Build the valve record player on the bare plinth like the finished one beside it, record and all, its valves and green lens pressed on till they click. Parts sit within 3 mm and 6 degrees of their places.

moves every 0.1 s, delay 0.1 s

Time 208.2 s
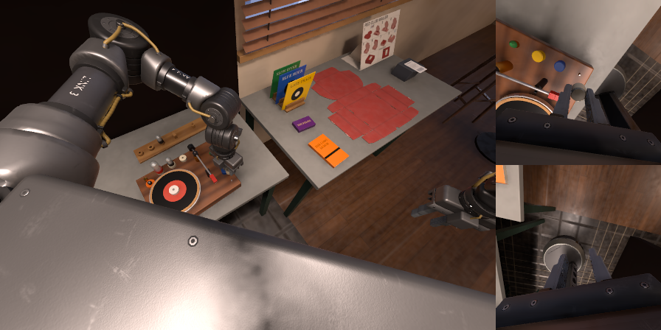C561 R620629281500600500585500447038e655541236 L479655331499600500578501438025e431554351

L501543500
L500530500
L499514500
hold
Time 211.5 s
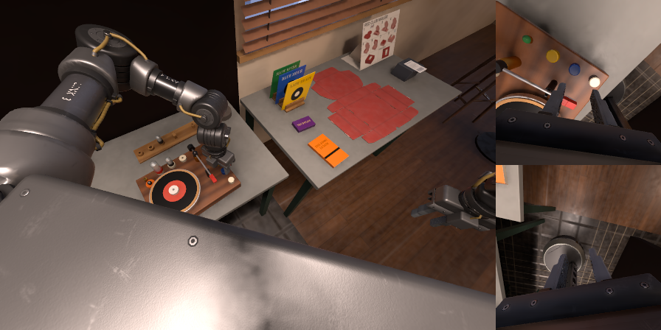C560 R619630281499600500585501447038e654541236 L468657337499600501584501446045e418557350

L438498539499490500500
L439499539500490500500
L439499538500490500500e455493479
L438499539500490501500e464493481
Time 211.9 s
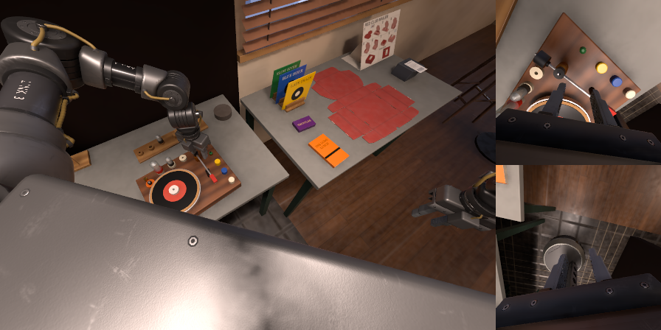C561 R620629281499600500585500447038e655541236 L446655352500600500591500458045e396552343

L439499538500490500500e470495483
L439499539501490500500e475496485
L438499538501490500500
L438500538500490501500
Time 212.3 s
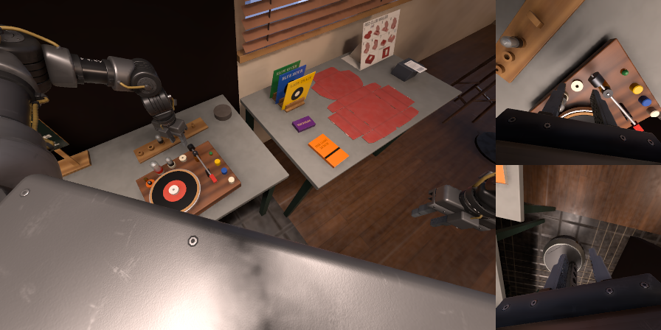C561 R620629281500600500585500447038e655541236 L422655367500600500595500470045e383551336

L439500538500490501500
L440503538500490501500
L450515532501491500500
L462529524501494500500e513530507
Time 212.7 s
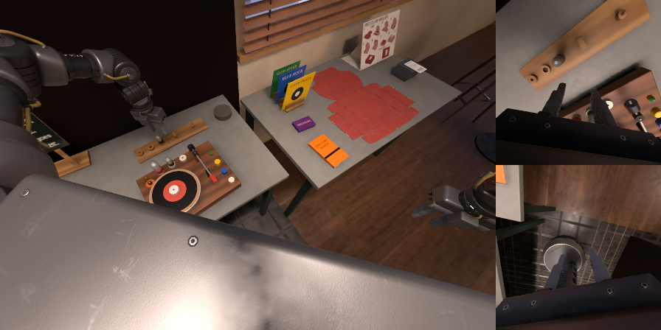C561 R620629281500600500585500447038e655541236 L399655382500600499599500483045e380552334

L478534514501497501500e515530507
L491529506
L499517501
hold
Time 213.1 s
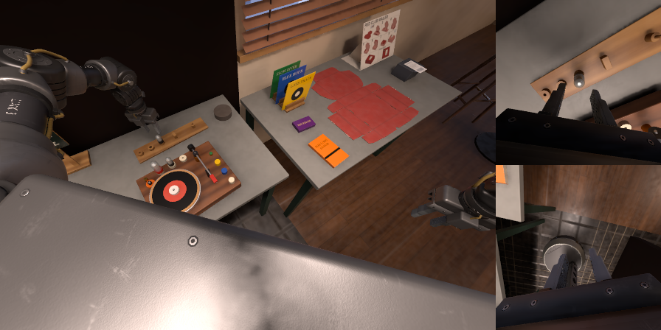C561 R620629281500600500585500447038e655541236 L388666388499600500599500489045e386562336

L501501500
hold
hold
L501510500
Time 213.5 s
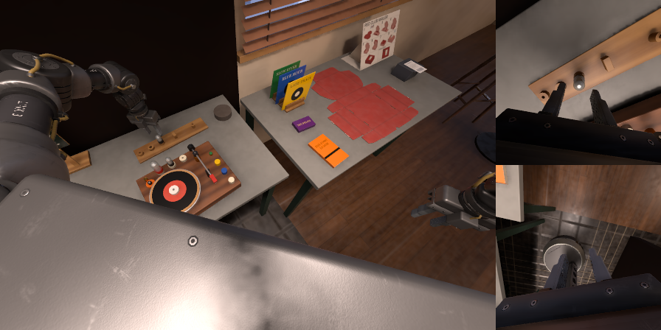C560 R620630281499600500585500447038e655541236 L388668388499600500599501489045e386563337

L502519500
L502528500
L501529501
L500526500
